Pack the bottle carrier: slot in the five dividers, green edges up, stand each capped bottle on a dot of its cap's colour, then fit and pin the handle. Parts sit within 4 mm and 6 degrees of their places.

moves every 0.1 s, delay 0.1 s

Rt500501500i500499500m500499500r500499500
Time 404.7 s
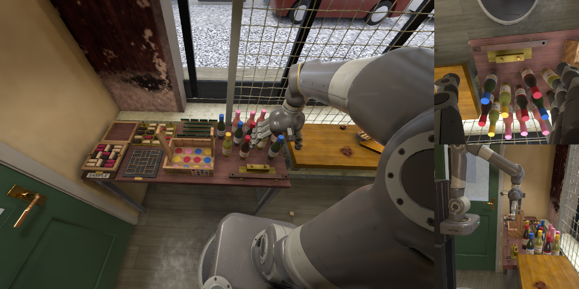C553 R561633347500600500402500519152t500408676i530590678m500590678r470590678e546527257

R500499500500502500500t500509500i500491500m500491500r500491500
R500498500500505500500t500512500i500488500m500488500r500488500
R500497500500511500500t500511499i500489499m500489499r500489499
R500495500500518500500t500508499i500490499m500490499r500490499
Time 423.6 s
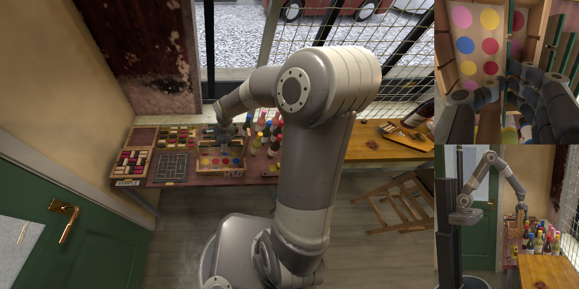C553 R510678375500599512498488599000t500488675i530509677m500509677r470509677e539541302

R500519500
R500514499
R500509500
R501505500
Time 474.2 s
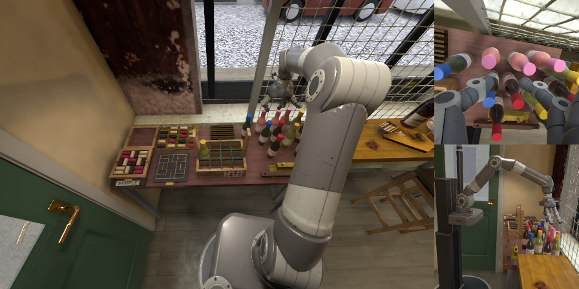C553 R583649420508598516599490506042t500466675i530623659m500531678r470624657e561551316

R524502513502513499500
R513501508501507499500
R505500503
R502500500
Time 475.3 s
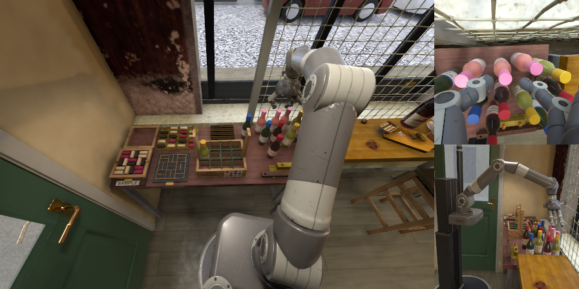C553 R591649424511598517599490493042t500466675i530623659m500531678r470624657e562555320

hold
hold
R500504500
R501509500t500503500i500502498m500497500
R501516499t500504500m500496500
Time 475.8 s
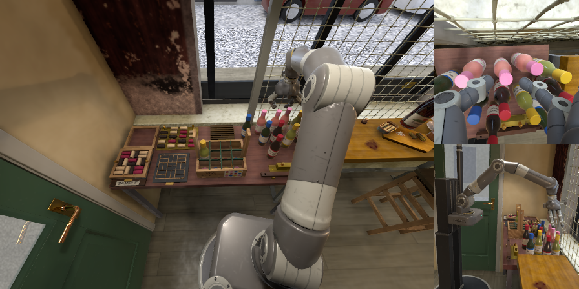C553 R591651424511598517599490493042t500466675i530623659m500531678r470624657e562556320

R502520499
R501517499t500504501m500496501
R501511500t500504501m500496501
R500505500t500504500m500495500
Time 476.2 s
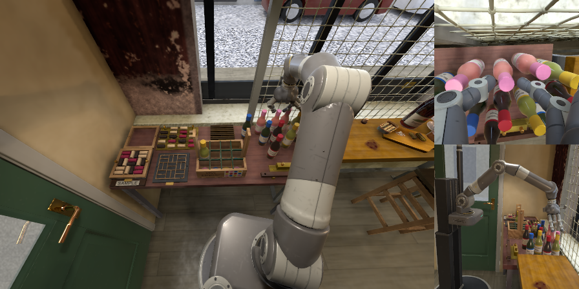C553 R591658424511598516599490493033t500470676i530622659m500527678r470624657e563557321

Rt500505500m500494500
Rt500505500m500494500
Rt500505500m500499500
R500500500t500506498i500502498m500489496
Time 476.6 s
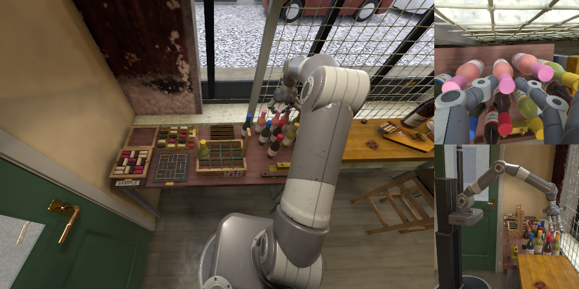C553 R591659424511598517599490493024t500475676i530622659m500523679r470624657e563558322

Rt500520492i500499501m500468485r500497503
R501499500t500532484i500496504m500452471r500493506
R500494500t500535481i500493506m500448466r500491508
R500486500t500535481i500491507m500448466r500492506
R500472500t500535482i500492506r500491506
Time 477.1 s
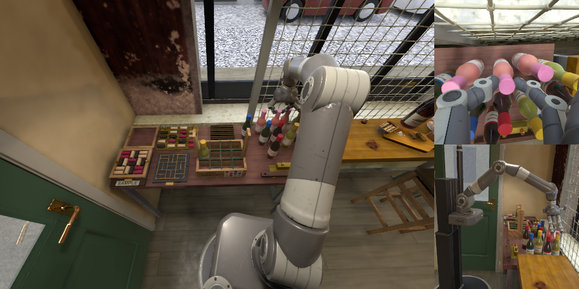C553 R591658424511598516599490493020t500477675i530616664m500520678r470617663e563557321

R500460499500501500500i500494504r500494504
R500451499
R499446499i500497502r500502499
R497444498i500495503e499492491
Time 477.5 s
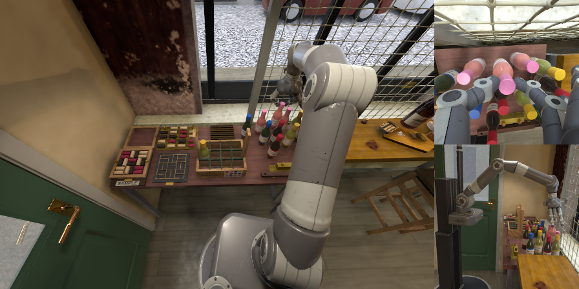C553 R591640424511598517599490492020t500477675i530609670m500520678r470605672e561553317

R494444497
R487447493
R478450490i500497502
R469457485
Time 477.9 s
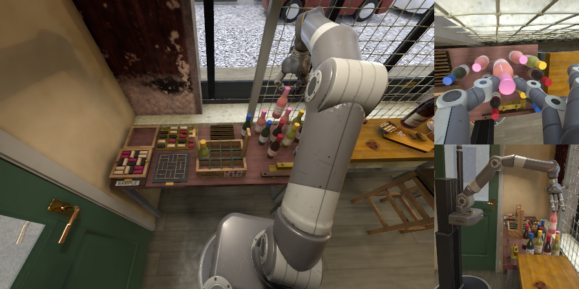C553 R587616422511598517599490492020t500477675i530604672m500520678r470607671e558548312

R463465481
R458474477i500500499
R454483475
R452490473i500499500
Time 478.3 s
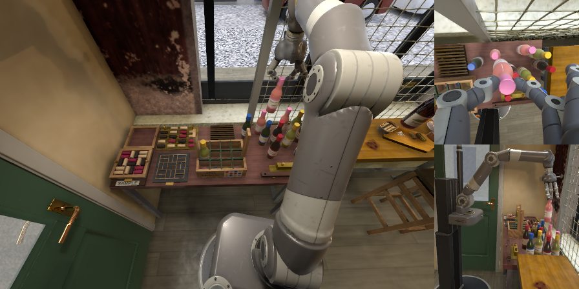C553 R570602413512598517599490492020t500477675i530602673m500520678r470607671e550540301

R453493472i500495502
R453495471
R453496471i500495502
R453496470i500496502
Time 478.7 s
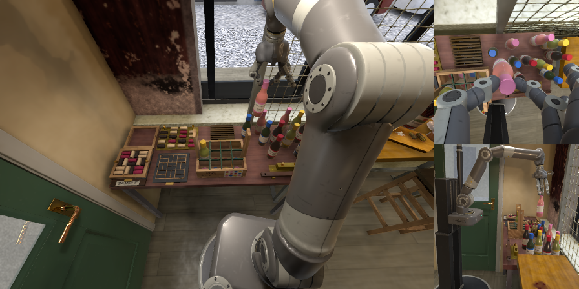C553 R549600401512598517599490492020t500477675i530598675m500520678r470607671e544533288

R454495470
R455495469
R455496468
R456496467
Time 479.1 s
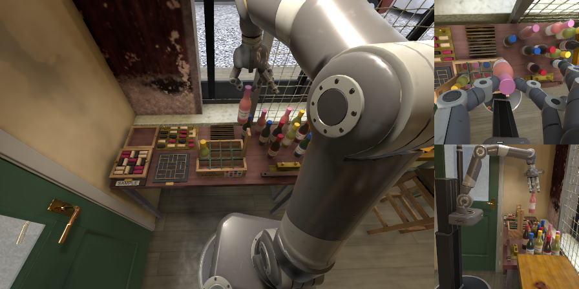C553 R528598387512598517599490492020t500477675i530595676m500520678r470607671e541530277

R456495467
R457495466
R457497466
R458500465
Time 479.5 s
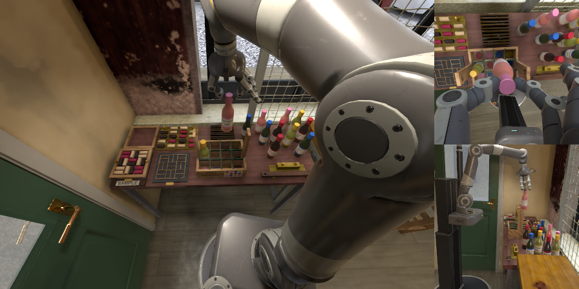C553 R508597372512598517599490492020t500477675i530594676m500520678r470607671e540528269

R458503464
R460510465
R464518468
R475530477
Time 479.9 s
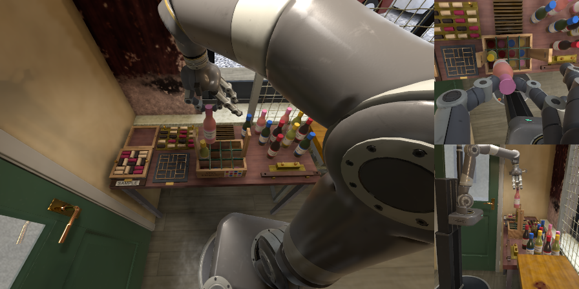C553 R490600357512598517599489492020t500477675i530594676m500520678r470607671e538528264

R486540487
R495544495
R499543499
R501540500
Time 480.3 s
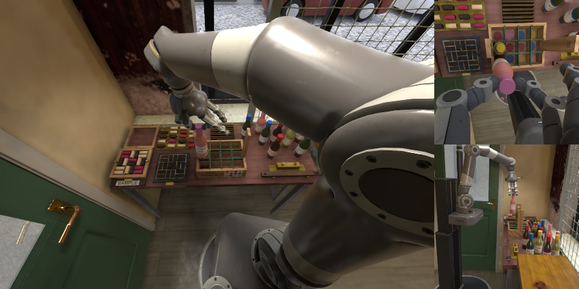C553 R484619352512598516599489492020t500477675i530594677m500520678r470607671e537528266

R501536500
R501526499
R500514499
R500505499
